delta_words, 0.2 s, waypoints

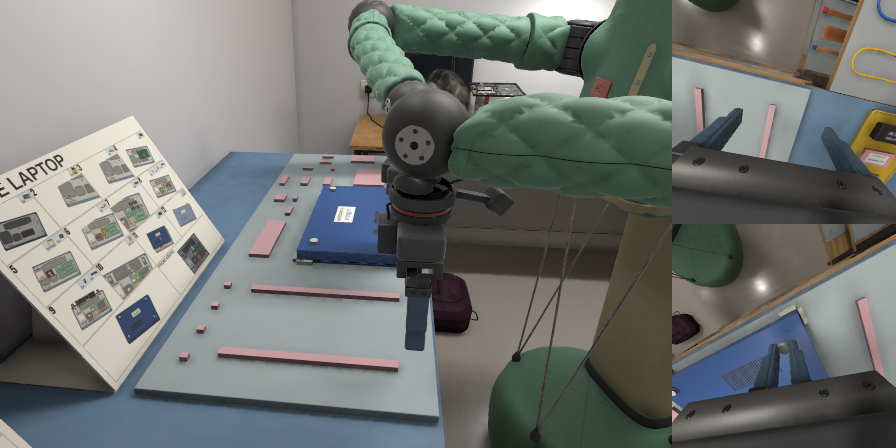R 123 379 780, 0 100 1, -38 1 -93, 14. L 88 335 462, 0 100 0, -13 1 -99, 110. Base. Camera 467, -1 44 90, 100 1 0

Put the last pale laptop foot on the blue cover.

R right 2 down 20 near 8 tipaway 0 close 14 L away 1 B500500500
